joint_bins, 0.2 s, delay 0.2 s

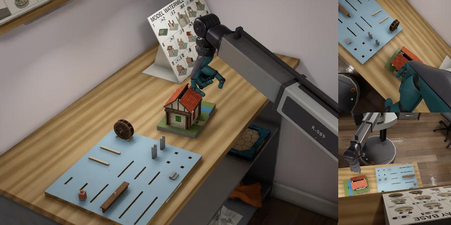R joints 38 103 236 1 -105 -26, 570 -399 1033, -59 14 -79, 78 -13 -61, 36, tips 15 10 113, 15 85 114, 7 37 86, -8 31 78, -18 32 70. Torso joints 592. Base. Camera 345 1084 1954, 20 -80 -56, -97 -24 -2

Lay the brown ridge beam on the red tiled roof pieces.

128 128 128 128 128 128 252 126 121 129 131 133 127 130 164 136 128 128 128 128 128 128 128 128 128 128
